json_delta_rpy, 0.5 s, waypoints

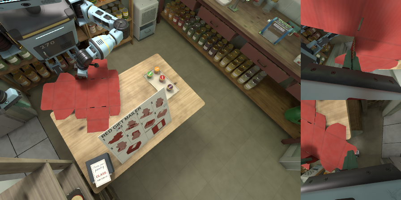R 436 -334 141, 13 26 -96, 3 -96 -26, 0. L 382 -6 64, -23 -34 -91, 83 -55 0, 2. Base. Camera 1054 -68 950, -24 33 -91, 65 75 10

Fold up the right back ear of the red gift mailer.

{"right": {"position": {"x": -2.6, "y": -5.7, "z": 0.0}, "rotation": {"roll": -0.6, "pitch": 0.4, "yaw": 0.1}}, "left": {"position": {"x": -4.0, "y": -39.2, "z": 0.4}, "rotation": {"roll": 0.1, "pitch": 0.0, "yaw": 20.4}, "grip": 0.00}, "base": {"forward": -0.1, "left": 0.1, "turn_left": 0.0}}
